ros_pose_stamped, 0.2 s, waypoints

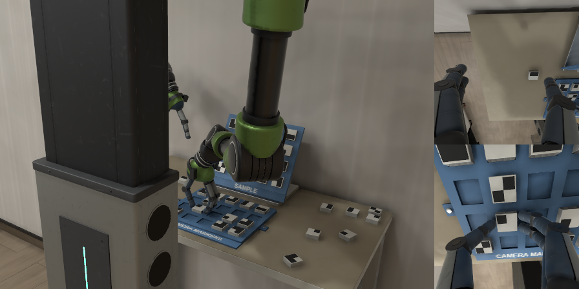R 374 118 28, 0 0 -100, 0 -100 0, 38, tips 0 -27 145, 12 28 146, -12 28 146. L 613 400 158, -1 0 -100, -13 -99 0, 126, tips 0 75 145, 12 -74 147, -12 -74 147. Base. Camera -629 -540 632, 81 49 -32, 52 -85 3
right_pose: {position: {x: 0.3742, y: 0.1177, z: 0.0277}, orientation: {x: -1.000, y: 0.001, z: 0.001, w: 0.000}}
right_gripper: {position: 0.0379}
right_thumb: {thumb_x: 0.0000, thumb_y: -0.0270, thumb_z: 0.1452}
right_index: {index_x: 0.0115, index_y: 0.0279, index_z: 0.1464}
right_middle: {middle_x: -0.0115, middle_y: 0.0282, middle_z: 0.1465}
left_pose: {position: {x: 0.6135, y: 0.4003, z: 0.1580}, orientation: {x: 0.998, y: -0.064, z: -0.004, w: 0.002}}
left_gripper: {position: 0.1261}
left_thumb: {thumb_x: 0.0000, thumb_y: 0.0752, thumb_z: 0.1454}
left_index: {index_x: 0.0115, index_y: -0.0741, index_z: 0.1465}
left_middle: {middle_x: -0.0115, middle_y: -0.0741, middle_z: 0.1465}
base: {forward: 0.0000, left: 0.0000, turn_left: 0.000}

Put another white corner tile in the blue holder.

right_pose: {position: {x: 0.3742, y: 0.1174, z: 0.0286}, orientation: {x: -1.000, y: 0.001, z: 0.001, w: 0.000}}
right_gripper: {position: 0.0391}
right_index: {index_x: 0.0115, index_y: 0.0286, index_z: 0.1465}
right_middle: {middle_x: -0.0115, middle_y: 0.0288, middle_z: 0.1466}
left_pose: {position: {x: 0.6134, y: 0.4004, z: 0.1578}, orientation: {x: 0.998, y: -0.064, z: -0.004, w: 0.002}}
base: {forward: -0.0002, left: 0.0000, turn_left: 0.000}
